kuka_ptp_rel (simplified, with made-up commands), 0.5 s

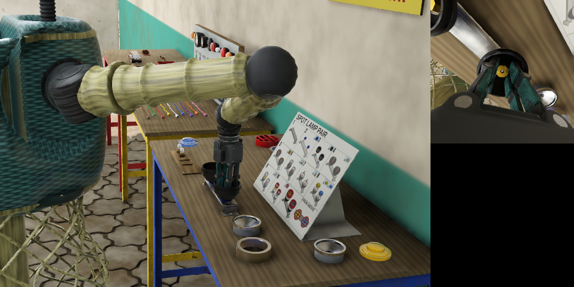R joints 113 54 48 133 -96 -64 60, 524 -214 77, 1 1 -100, 27 -96 0, 22. Torso joints 715. Base. Camera -313 -1633 751, 46 83 -31, 88 -48 3

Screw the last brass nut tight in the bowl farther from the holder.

PTP_REL {A1 -1.06, A2 0.57, A3 1.46, A4 0.09, A5 0.08, A6 -1.17, A7 55.17}
GRIP(17.9)
SET_torso({t1 -1.0})
